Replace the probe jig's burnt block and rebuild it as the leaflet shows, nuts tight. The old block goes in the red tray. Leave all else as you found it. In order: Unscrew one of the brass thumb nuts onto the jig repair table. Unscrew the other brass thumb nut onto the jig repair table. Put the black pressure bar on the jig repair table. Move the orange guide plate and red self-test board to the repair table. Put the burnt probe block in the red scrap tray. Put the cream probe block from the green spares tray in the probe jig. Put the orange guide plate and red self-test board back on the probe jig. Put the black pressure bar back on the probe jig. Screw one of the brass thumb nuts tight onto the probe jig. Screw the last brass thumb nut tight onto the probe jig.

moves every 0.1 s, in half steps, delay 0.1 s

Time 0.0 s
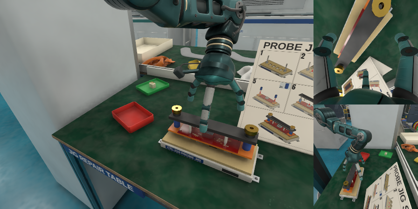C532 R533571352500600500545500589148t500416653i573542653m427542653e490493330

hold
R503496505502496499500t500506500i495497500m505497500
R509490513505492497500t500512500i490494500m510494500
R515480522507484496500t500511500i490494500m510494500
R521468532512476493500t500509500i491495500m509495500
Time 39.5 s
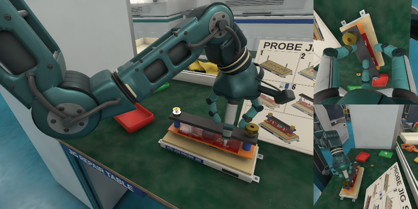C532 R538570332500600501400500490048t500468652i529517652m472516653e463534308

R534502455
R551500478t500494501
R551500509t500493502
R537502534t500495501
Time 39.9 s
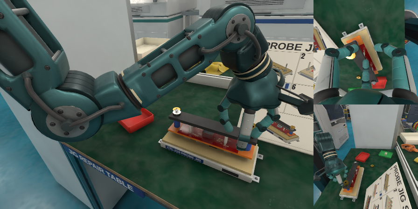C532 R543570325500600501400500491047t500470652i529517652m472516653e465533306

R513500547t500497501
R489498545
R471498532t500501500
R460498512
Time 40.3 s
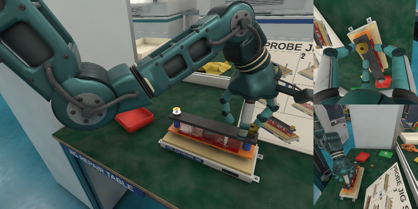C532 R546571334500600500400500492051t500464653i529517652m472516653e470532310

R459500490t500502499
R467500469
R483502454t500502499
R509502449
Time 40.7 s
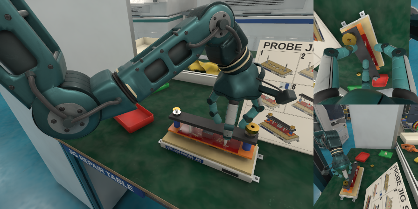C532 R538570332500600501400500491048t500469652i529517652m472516653e463534308

R535502460t500497501
R550500482t500495502
R547500510t500493502
R533500533t500495502
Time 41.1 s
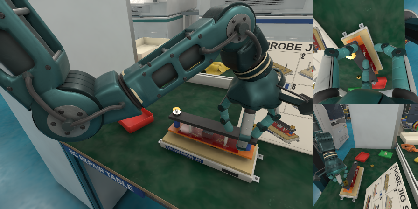C532 R545570325500600501400500492049t500468652i529517652m472516653e466533306

R522500537
R520496520
R518496503t500502499
R511498497
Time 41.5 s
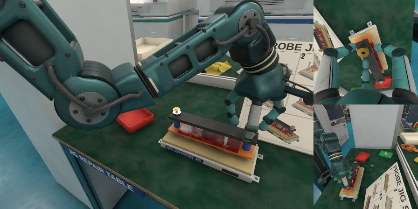C532 R549570331500600500400500492051t500464654i529517652m472516653e471531309

Rt500502499
hold
hold
hold
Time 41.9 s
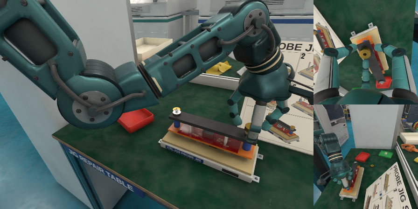C532 R551570330500600501400500492050t500466652i529517652m472516653e473531310

hold
R498500500
hold
hold
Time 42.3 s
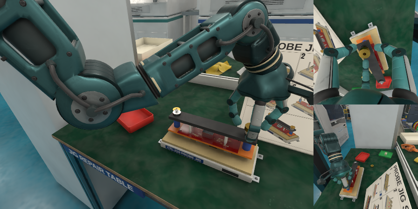C532 R550570330500600501400500492050t500466652i529517652m472516653e472531309

hold
R504500501t500505500i496498500m505497500
R506500500t500511500i491495500m510494500
Rt500512500i490494500m511494500
Rt500512500i490494500m509495500
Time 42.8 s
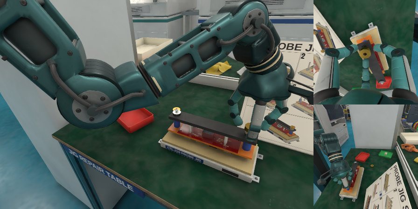C532 R551570330500600500400500492041t500471652i526515652m476514653e473530310

Rt500505500i496498500
Rt500499500i496498500m501500500
R500500500t500508496i491495495m511494494
Rt500517492i481489489m521488488
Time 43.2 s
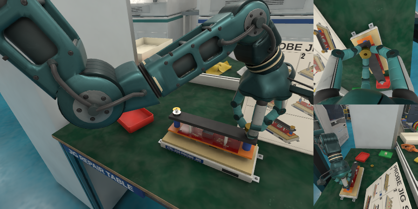C532 R551570330500600501400500492026t500478653i518511653m482511653e473530310

R502496500t500523488i474485483m528484481
R500494500i476486484m527484482
hold
hold
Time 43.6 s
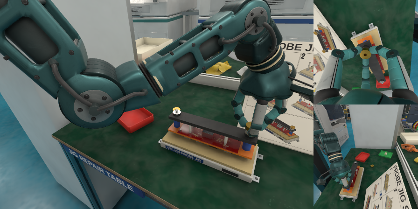C532 R551569330500600501400500492022t500480652i517510651m483510652e473530310

R500498500
hold
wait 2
R499486504
R497476512
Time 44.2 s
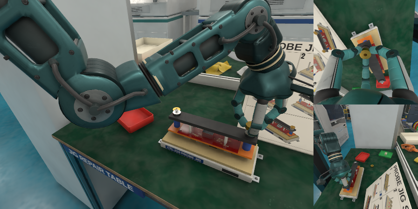C532 R551569330500600500400500492022t500480652i517510651m483510652e473530310

R491486541
R483506572
R478520593
R478524602
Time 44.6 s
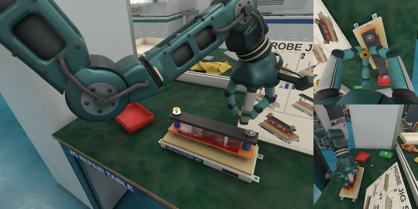C532 R549567338500600500400500492022t500480652i517510651m483510652e474530313

R477526604
R478526602
R476526601
R477530595i477486485m526483482
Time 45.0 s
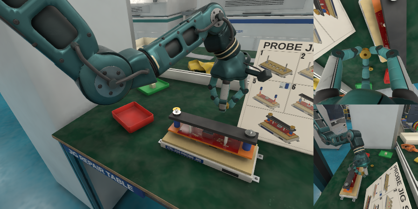C532 R544573363500600500400500492022t500480652i517510651m483510652e473528322

R484556568m526483482
R493584535m526483482
R498590510m526483482
R500578500m526483482
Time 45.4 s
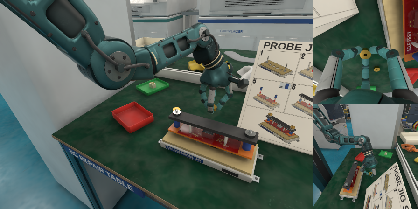C532 R541587375500600500400500492022t500480652i517510651m483510652e474525330

R500554498m526483482
R500532500m526483482
R500516500m526483482
Rm526483482
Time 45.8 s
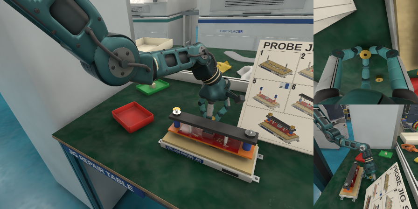C532 R541598375500600500400500492022t500480652i517510651m483510652e476523331

Rm526483482
Rm526483482
Rm526483482
Rm526483482
Rt500511495i488493494m514491493
Rt500501500i499500500m501500500
Rt500499500i501500500m499500500
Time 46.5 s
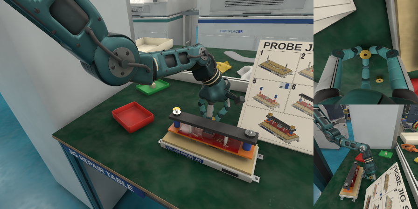C532 R541598375500600501400500492023t500480652i517510651m483510652e476523331

Rt500499500i501501500m499501500
Rt500498499i501501499m498501499
Rt500498499i502501499
Rt500491500i507504500m491505500
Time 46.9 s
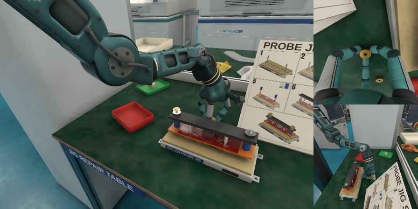C532 R541598375500600501400500492027t500477652i519511652m481511652e476523331

Rt500487500i512507501m487507500
Rt500483500i516509501m484509500
Rt500485500i514508500m485509500
Ri510506500m490506500
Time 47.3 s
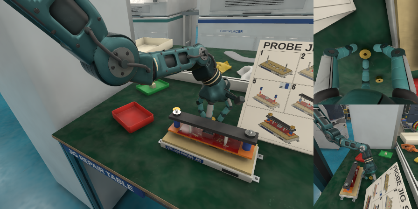C532 R541598375500600501400500492053t500464652i529517652m470517652e476523331

Rm495503500
Ri504502500
Ri503502500
R500492500
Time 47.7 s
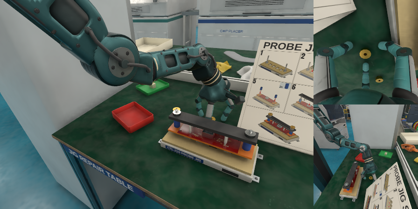C532 R541598375500600500400500492073t500455652i539522652m461523652e476523331

R500476500
R499452496i500500501
R496426491i499499500
R491410477500502500500
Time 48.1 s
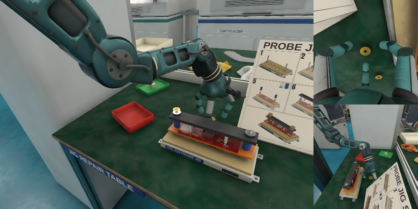C532 R541593375500600501400500492075t500455652i541524652m461523652e474524330

R486408459498504500500
R481416439500506502500
R476428424500510502500
R471448412500510502500
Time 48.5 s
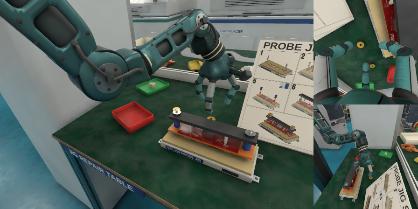C532 R538574367501600501400501494074t500455652i540523652m461523652e470528324

R469468405498512501500
R473504421498510501500
R484546450
R493562478498502501500
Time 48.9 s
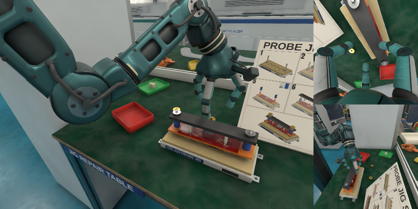C532 R532567349501600501400501502074t500455652i540523652m461523652e463533314

R498550491
R500528498
hold
hold
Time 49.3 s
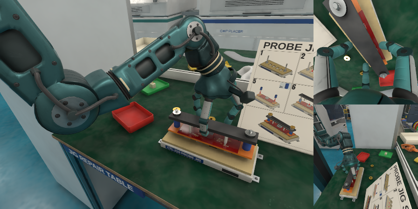C532 R532577346500600500400500503074t500455652i540523652m461523652e460534312

hold
Rt500505500i495497500m505497500
Rt500511500i491495500m509495500
Rt500512500i490494500m510494500
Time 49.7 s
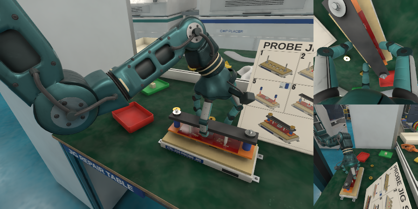C532 R531577346500600500400500503073t500456652i539522652m461522652e460534312

Rt500512500i490494500m510494500
Rt500512500i497498500m510494500
Rt500501500i499499500
Rt500502499i493496498m503499499
